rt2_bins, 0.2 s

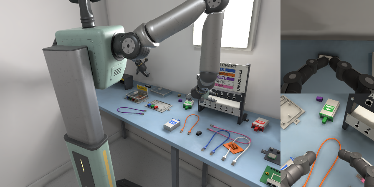R 343 -437 170, 62 35 -70, 50 -87 0, 34, tips 0 -27 145, 23 103 129, 0 25 147, -23 102 130. L 768 119 118, 53 -9 -84, -30 -95 -9, 0, tips 0 12 145, 23 -102 129, 0 -6 147, -23 -102 129. Base. Camera -632 -690 660, 77 49 -40, 50 -86 -9

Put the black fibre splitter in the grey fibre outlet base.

0 128 128 128 128 128 128 186 128 128 128 128 128 128 128 128 128 128 128 128 132 128 113 125 137 119 218 128 134 128 128 128 128 128 123 128 128 128 128 128 128 128
